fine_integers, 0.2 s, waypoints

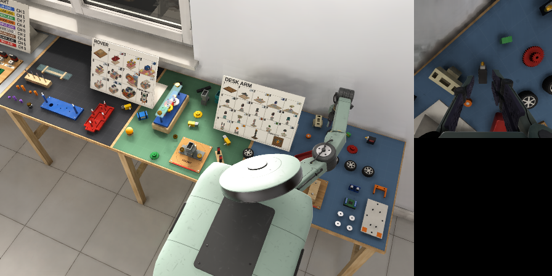R 896 -186 70, 1 0 -100, -60 -80 -1, 36. Base. Camera -418 -124 1669, 51 26 -82, 41 -91 -3
89627,-18647,7044,-29750,9957,-62,3620,0,0,0

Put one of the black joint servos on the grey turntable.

89630,-18637,6604,-29747,9947,-67,3621,-23,3,2
